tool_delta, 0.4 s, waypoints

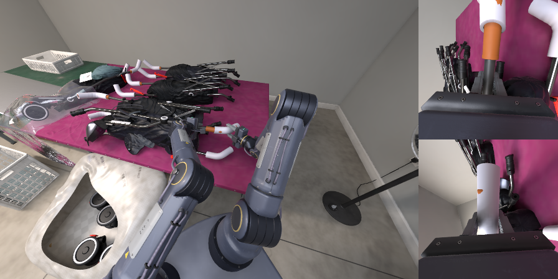R 107 558 587, -59 13 80, -12 96 -25, 40. L -54 558 605, 39 57 72, -15 81 -56, 19. Camera 1506, 0 74 67, 100 0 0

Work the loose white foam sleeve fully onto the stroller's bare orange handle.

R489500498500500499460 L499495506501500502491
